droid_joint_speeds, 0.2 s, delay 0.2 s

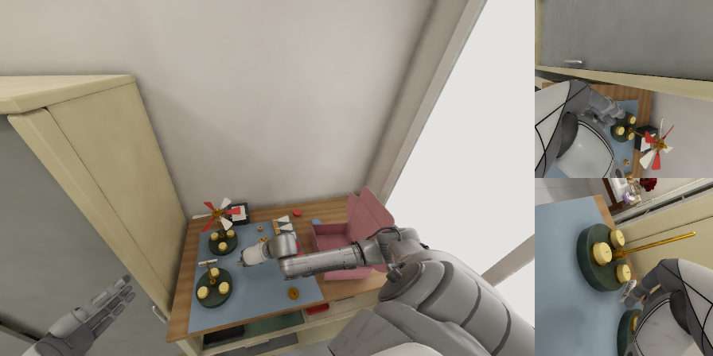R joints 16 56 -59 114 14 -29 -7, 534 -229 906, 50 -13 -85, 28 96 2, 52, tips 11 4 134, 16 98 135, 7 47 80, -11 43 71. L joints 4 30 0 144 -135 79 -37, 465 113 1213, 54 -84 -1, -45 -30 84, 104, tips 9 10 133, 25 -112 135, 6 -113 135, -11 -113 131. Torso joints 909. Base. Camera 128 -49 1627, 69 -45 -56, -55 -84 0

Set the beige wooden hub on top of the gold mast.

[0.37, 0.23, -0.24, -0.41, 0.59, 0.40, -0.14, 0.49, 0.000, 0.000, 0.000, 0.000, 0.000, 0.000, 0.000, 0.000, 0.000, 0.000, 0.000, 0.000, 0.00, 0.00, 0.00, 0.00, 0.00, 0.00, 0.00, 0.00, 0.000, 0.000, 0.000, 0.000, 0.000, 0.000, 0.000, 0.000, 0.000, 0.000, 0.000, 0.000, 0.000, 0.000, 0.000, 0.00]
